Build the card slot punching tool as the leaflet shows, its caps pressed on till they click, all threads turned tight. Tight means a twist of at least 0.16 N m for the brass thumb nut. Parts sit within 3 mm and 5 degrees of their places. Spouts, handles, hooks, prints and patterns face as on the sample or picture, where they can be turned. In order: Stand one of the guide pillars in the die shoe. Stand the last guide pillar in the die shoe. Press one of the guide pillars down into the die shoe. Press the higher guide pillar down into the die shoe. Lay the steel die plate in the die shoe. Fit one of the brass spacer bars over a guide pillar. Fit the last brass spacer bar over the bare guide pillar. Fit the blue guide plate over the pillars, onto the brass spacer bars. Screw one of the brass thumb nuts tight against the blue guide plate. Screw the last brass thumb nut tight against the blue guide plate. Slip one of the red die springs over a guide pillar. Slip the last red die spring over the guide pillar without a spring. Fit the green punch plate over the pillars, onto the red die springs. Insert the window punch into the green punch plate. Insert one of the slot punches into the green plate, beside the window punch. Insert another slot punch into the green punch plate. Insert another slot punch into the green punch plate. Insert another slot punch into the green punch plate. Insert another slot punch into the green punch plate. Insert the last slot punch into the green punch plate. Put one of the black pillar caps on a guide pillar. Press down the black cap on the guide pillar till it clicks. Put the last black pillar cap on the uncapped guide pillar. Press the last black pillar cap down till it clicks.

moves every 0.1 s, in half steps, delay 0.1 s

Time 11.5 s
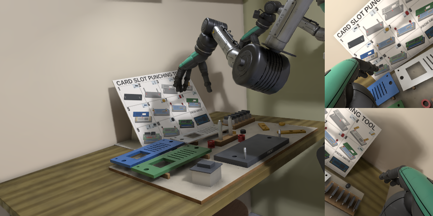C511 R594516591500600500431500572096t515488623i521606624m504606625r487607622l472604602e668510527 L526536519500600500570500428096t515512623i521394624m504394625r487393622l472396602e552516421

hold
B503504500
B511513499
B520523498
B526531498
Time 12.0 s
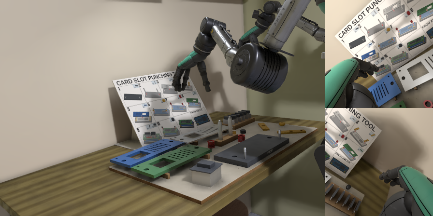C511 R592516591499600500431499572096t515488623i521606624m504606625r487607622l472604602e665510527 L524535519499600500569501428096t515512623i521394624m504394625r487393622l472396602e550516421

B527532498
B523527498
B514515499
hold
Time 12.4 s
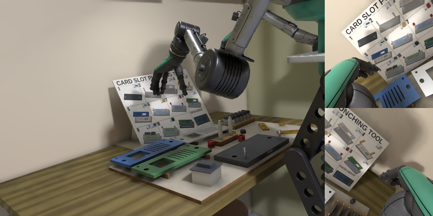C511 R571517590501600500431501573096t515488623i521606624m504606625r487607622l472604602e647510525 L503537519501600501569500428096t515512623i521394624m504394625r487393622l472396602e531516420

hold
R519498501
hold
hold
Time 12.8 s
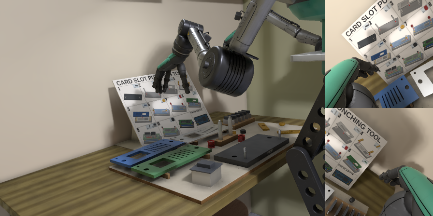C511 R577516590499600500432500573096t515488623i521606624m504606625r487607622l472604602e648510526 L508535519499600500569501428096t515512623i521394624m504394625r487393622l472396602e532516420

hold
hold
hold
hold
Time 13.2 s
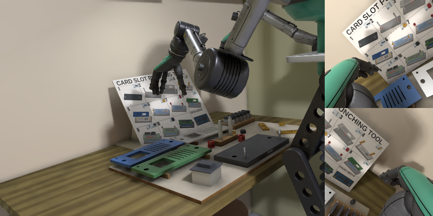C511 R574516590500600500431500573096t515488623i521606624m504606625r487607622l472604602e648510525 L505536519500600500569500428096t515512623i521394624m504394625r487393622l472396602e531516420

hold
hold
R496502499 L496500499
R497506500e502506501 Le499506502
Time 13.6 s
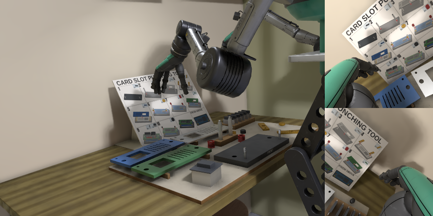C511 R575517590500600500431500573096t515488623i521606624m504606625r487607622l472604602e648510525 L506536519500600500569500428096t515512623i521394624m504394625r487393622l472396602e532516420

R500512500e503510502
R503516500e503516502 Le496516505
R503518500e503520502 Le494516508
R500522500e502524504 Le493520510
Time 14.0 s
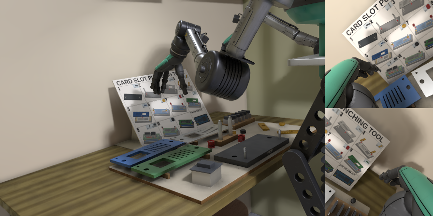C511 R575519590500600500431500573096t515488623i521606624m504606625r487607622l472604602e648512526 L506536519500600501569500428096t515512623i521394624m504394625r487393622l472396602e531517421

R498526499e502528504 L500496500e493524512
R498530499e502532504 Le492526514
R500534500e502536504 Le492530514
R500536500e502538504 Le491532516
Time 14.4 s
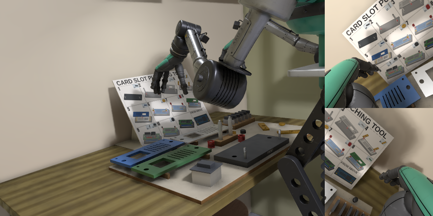C511 R575526590500600500431500573096t515488623i521606624m504606625r487607622l472604602e649517526 L506536519500600501569500428096t515512623i521394624m504394625r487393622l472396602e530522423

R500538500e502542504 Le489532519
R500540500e502544504 L497496500e489534522
R500544500e502544504 Le489534522
R500544500e502544504 Le489532522
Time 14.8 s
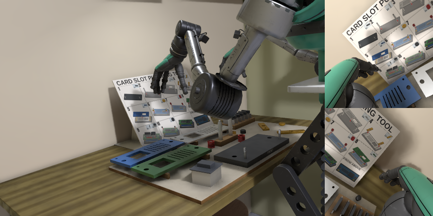C511 R575535590500600500431500573096t515488623i521606624m504606625r487607622l472604602e650526527 L506535519500600501569500428096t515512623i521394624m504394625r487393622l472396602e528529427

R500544500e502544504 Le488532523
R500544500e502546504 Le488532523
R500544500e502546504 Le487532525
R500544500e502544504 Le488530526
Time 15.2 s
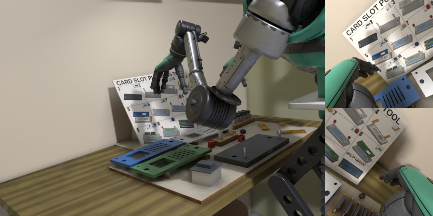C511 R575546590500600500431500573096t515488623i521606624m504606625r487607622l472604602e650538528 L506535519500600501569500428096t515512623i521394624m504394625r487393622l472396602e525538433

R500542500e502544504 Le488530526
R501540498e501542506 Le488528526
R501538498e501542506 L502500501e487528528
R500534500e501542508 Le487528528
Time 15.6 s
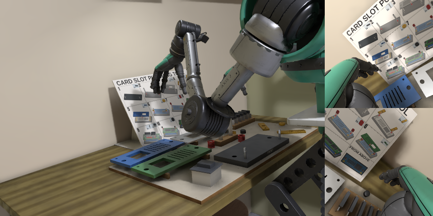C511 R575555590500600500431500573096t515488623i521606624m504606625r487607622l472604602e651548528 L506535519500600501569500428096t515512623i521394624m504394625r487393622l472396602e522545438

R500530500e500538510 Le488526526
R500528500e500532507 Le489520522
R500526500e502526504 Le491516518
R501520498e502522504 Le492514514
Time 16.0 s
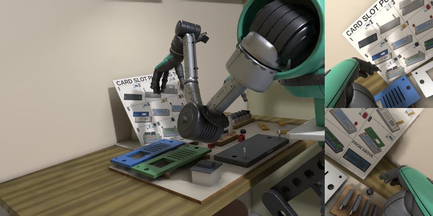C511 R575560590500600500431500573096t515488623i521606624m504606625r487607622l472604602e651554530 L506535519500600501569500428096t515512623i521394624m504394625r487393622l472396602e520548442

R501516498e502516504 L500502500e480506503
R500512500e502512504 Le470496493
R500508500e503506502 L498504499
Le489498494
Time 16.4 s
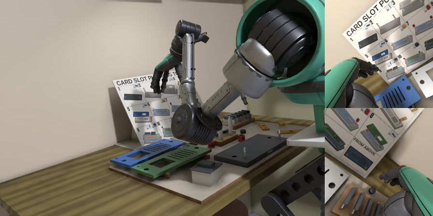C511 R575563590500600500431500573096t515488623i521606624m504606625r487607622l472604602e652558531 L506535519500600500569500428096t515512623i521394624m504394625r487393622l472396602e515549443

hold
hold
hold
hold
hold
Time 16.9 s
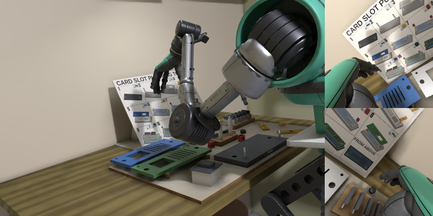C511 R575564590500600500431500573096t515488623i521606624m504606625r487607622l472604602e652558531 L506536519500600500569500428096t515512623i521394624m504394625r487393622l472396602e515549443

Rr500499500 L500500500
Ri501500500m501500500r500480501l501492504
Ri502500500m502500500r501448487l503463506
Ri502500500r502438457l507439486
Rr502459447l506447460
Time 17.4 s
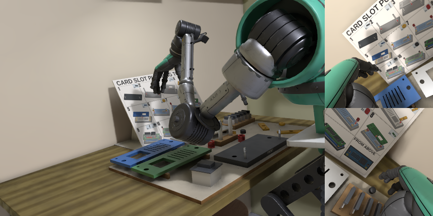C511 R575564590500600500431500573096t515488623i523605624m505606625r488567616l474579609e652558531 L506535519500600500569500428096t515512623i521394624m504394625r487393622l472396602e515549443

Rl504474456
Rr501499488l500497474
Rr500500498l500500492
R498500499t500502501i500494501m500497500r500500497l501501495 L500500497
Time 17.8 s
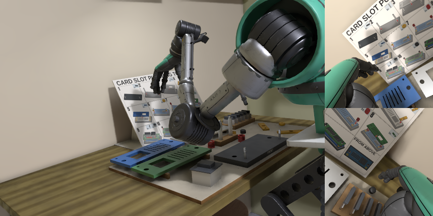C511 R575564590500600500431500573096t515488623i523606624m506606625r490540570l478539564e652558531 L506535519500600500569500428096t515512623i521394624m504394625r487393622l472396602e515549443

R496500492500498500500t500508501i500489501m500492500 L494502485500504500500e484498481
R494500485500494500500t500511501i501486501m500488500 L485504469500508500500e471498459
R489498474500490500500t500512501i501488500m500488500r500500499l500500499 L473506445500512500500e471506441
R485498464500486500500t500512500i500489500m500488500 L465508427500516500500e476514425
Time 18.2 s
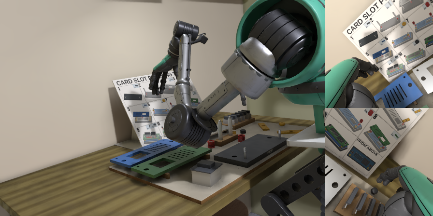C511 R573564587500600500429500570078t515499624i524590626m506594625r490540566l479539560e652558530 L503536513500600500565501424096t515512623i521394624m504394625r487393622l472396602e510549436

R479498452500484500500t500512500i500489500m500488500 L459512415500520500500e465506399
R475498447502480501500t500512500i500488500m501488500 L457510411500522500500e454486374
R473498443500478503500t500512500i500488500m501488500 L456510408498522499500e458472362
R472498440499478502500t500511500i500489500m500488500 L456510408498522499500e481476371
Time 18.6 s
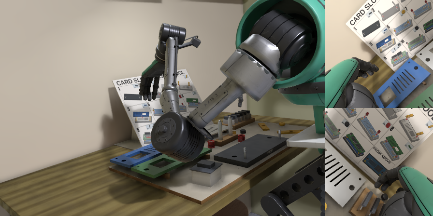C511 R569563578499600501421499561053t515512625i524578626m506581625r490540566l479539560e652559529 L495538497499600501554501416096t515512623i521394624m504394625r487393622l472396602e504549418

R474500438500478500500t500509500i500494500m500489500 L458510409498522499500
R472500440500478500500t500508500i500496500m500495500 L457510411498522499500
R473498443499478502500t500503500m500497500 L455512409500522500500
R471496441499478502500 L455512409500522500500e535508426
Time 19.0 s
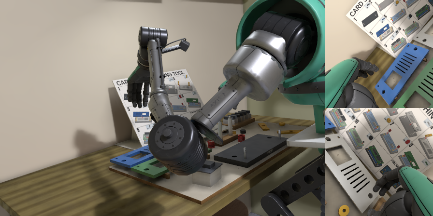C511 R563563565499600500412499547031t515523625i524569626m507570625r490540566l479539560e651560527 L486541477500600500540500408096t515512623i521394624m504394625r487393622l472396602e504546393

R472498440500478503500t500504499i500497499m500496499r500500499l500500499 L459510415498520499500
R472498440500478503500t500502500i500500499m500499500r500501500l500499500 L463508423498518499500
R474498441499478502500i500501500r500501500 L472506444498514499500
R472498440500476500500r500500501 L482504464498508499500
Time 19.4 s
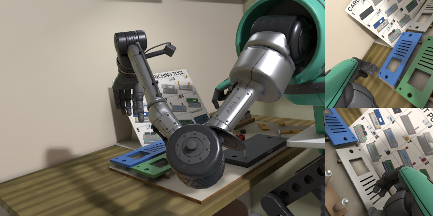C511 R557563552497600501405497532027t515526624i524567625m506567625r490540566l478539560e649562526 L477543460500600501526501403096t515512623i521394624m504394625r487393622l472396602e511548380

R471500441500478500500l501500500 L490502483
R473498443499478502500 L496502495499500502500
R475498444499478502500 L500500500
R475498447499480502500
